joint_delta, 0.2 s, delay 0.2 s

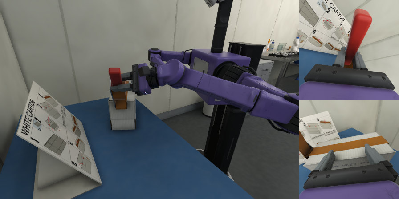R joints 94 17 80 121 -120 -124 -33, 506 27 185, 96 0 -27, 1 -100 0, 94. L joints 113 93 78 128 -117 -36 -78, 564 321 296, 94 -25 -23, 1 -66 75, 26. Torso joints 648. Base. Camera 492 838 473, -9 -90 -42, -100 9 1

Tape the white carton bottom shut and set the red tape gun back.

R497504497498505517491500 L499473492514450468557474 B500500500
